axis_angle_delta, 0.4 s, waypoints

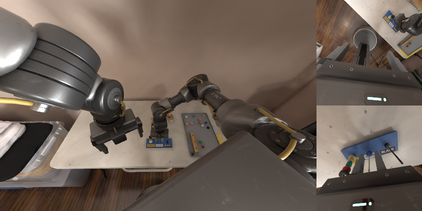R 414 -204 67, 1 0 -100, -55 -83 0, 30. L 317 -10 430, 0 0 -100, 0 -100 0, 110. Base. Camera 121 -38 780, 60 -32 -73, -47 -88 0

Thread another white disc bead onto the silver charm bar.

right position: 0.3 -1.0 8.6; rotation: 0.40 0.92 0.02 0.5
left position: 0.0 0.0 0.0
base: 0.0 0.0 0.0
